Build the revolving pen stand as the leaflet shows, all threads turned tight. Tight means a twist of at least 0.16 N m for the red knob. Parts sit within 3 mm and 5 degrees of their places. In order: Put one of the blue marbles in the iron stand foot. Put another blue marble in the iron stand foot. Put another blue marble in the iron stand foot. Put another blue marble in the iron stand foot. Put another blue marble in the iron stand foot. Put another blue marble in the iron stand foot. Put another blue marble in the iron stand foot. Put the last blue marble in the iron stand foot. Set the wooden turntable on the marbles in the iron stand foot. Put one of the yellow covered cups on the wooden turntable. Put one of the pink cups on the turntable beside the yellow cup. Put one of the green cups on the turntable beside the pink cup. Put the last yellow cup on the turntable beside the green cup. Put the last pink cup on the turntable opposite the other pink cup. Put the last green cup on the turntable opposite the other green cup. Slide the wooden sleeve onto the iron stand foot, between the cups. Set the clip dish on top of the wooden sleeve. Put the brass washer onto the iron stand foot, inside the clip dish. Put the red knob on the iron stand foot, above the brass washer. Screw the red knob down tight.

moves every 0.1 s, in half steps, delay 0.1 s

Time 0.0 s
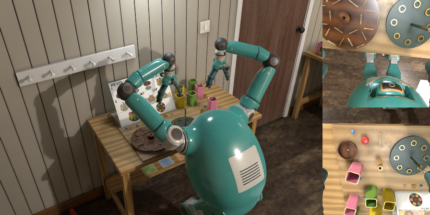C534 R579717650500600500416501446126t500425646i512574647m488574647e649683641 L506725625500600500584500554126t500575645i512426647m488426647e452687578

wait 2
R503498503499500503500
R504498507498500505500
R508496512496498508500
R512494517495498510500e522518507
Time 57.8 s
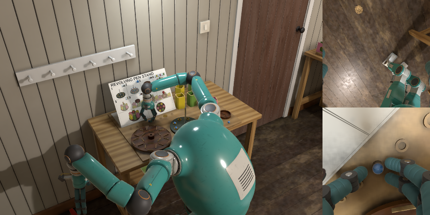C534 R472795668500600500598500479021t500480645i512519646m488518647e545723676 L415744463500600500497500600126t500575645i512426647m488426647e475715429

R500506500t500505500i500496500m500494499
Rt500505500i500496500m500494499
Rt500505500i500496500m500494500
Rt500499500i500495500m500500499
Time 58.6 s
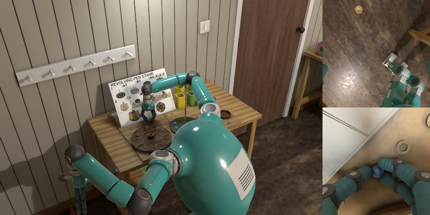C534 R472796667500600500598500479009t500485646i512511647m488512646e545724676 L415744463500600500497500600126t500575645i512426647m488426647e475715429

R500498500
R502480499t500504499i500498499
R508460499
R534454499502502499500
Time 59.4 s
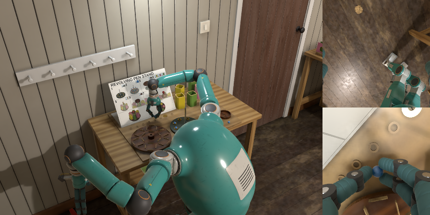C534 R485786667500600501597500478007t500487645i512511646m488511647e559719677 L415744463500600500497500600126t500575645i512426647m488426647e475715429

R631500500
R626500499499504498500
R618498500499504498500
R608498501
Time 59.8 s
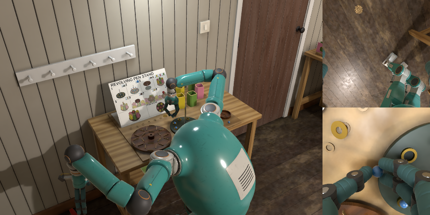C534 R514785667499600501597501475007t500487645i512511646m488511647e588719672 L415744463500600500497500600126t500575645i512426647m488426647e475715429

R594496502499502498500
R566494501
R538496500e536506477
R516514499e514508493
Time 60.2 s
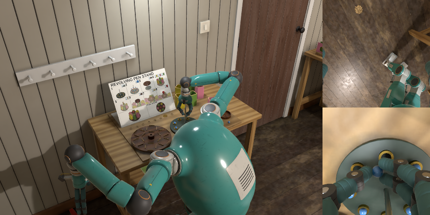C534 R534784667500600501596501473007t500487645i512511646m488511647e608719662 L416744463500600500497500600126t500575645i512426647m488426647e475715429

R504530501
R498524501
R498510501
hold
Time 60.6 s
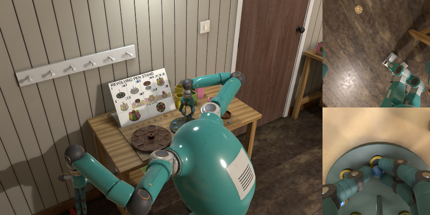C534 R536788667500600500596500474007t500487645i512511646m488511647e609719661 L415744463500600500497500600126t500575645i512426647m488426647e475715429

hold
R503506501
R503512503
R503512501
R500510500t500503499m500497499
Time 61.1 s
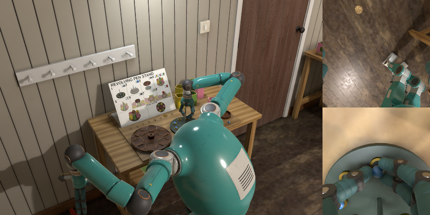C534 R536790667500600501596500474007t500487645i512511646m488511647e609719661 L415744463500600500497500600126t500575645i512426647m488426647e475715429

Rt500501500i500499500m500499500
Rt500499500i500501500m500501500
Rt500498500i500503500m500503500
Rt500497500i500504500m500504500
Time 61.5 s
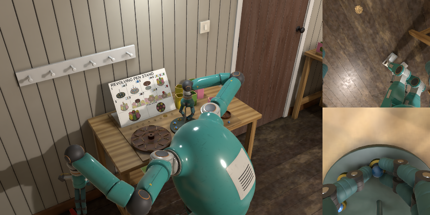C534 R536791667500600501596500474008t500486646i512511646m488511647e609719661 L415744463500600500497500600126t500575645i512426647m488426647e475715429

Rt500496500i500504500m500505501
Rt500498500i500504500m500505501
Ri500504500m500505501
Ri500501500m500505501
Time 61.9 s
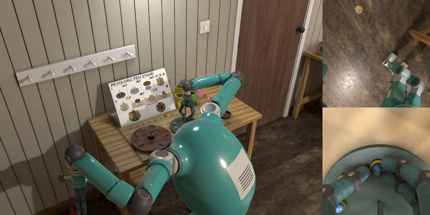C534 R536791667500600501596500474015t500482646i512515646m488513646e609719661 L415744463500600500497500600126t500575645i512426647m488426647e475715429

Rm500505501
Rm500502500
Rm500500499
Ri500501501m500499500
R500496500m500499500
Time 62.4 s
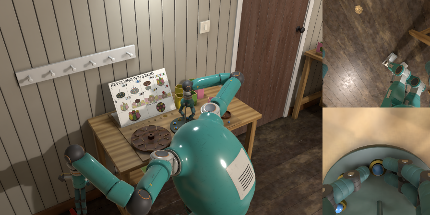C534 R536791667500600501596500474017t500482646i512516646m488518646e609719661 L415744463500600500497500600126t500575645i512426647m488426647e475715429

R501478502
R502456506
R505436521500504500500
R510426543500508500500t500498500i500501500m500502500
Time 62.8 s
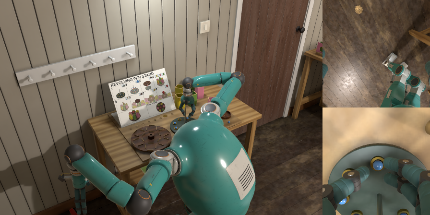C534 R537784669500600501596500473018t500482646i512517647m488517647e610719661 L415744463500600500497500600126t500575645i512426647m488426647e475715429

R515430575498512501500
R522442600498518501500e494506506
R525460616500522500500
R525474622500522500500
